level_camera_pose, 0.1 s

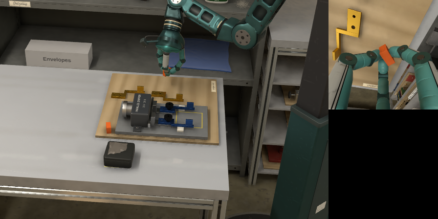R 49 957 1650, -1 100 2, 30 -1 95, 10, tips 0 -10 150, 17 10 153, -9 5 149. Base. Camera 1925, 2 56 83, 100 -3 0
R512739663499600502530499595010t500500500i500500500m500500500 B500500500

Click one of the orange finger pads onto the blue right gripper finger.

R515731654500600504546496589000t500506497i483490490m508495496
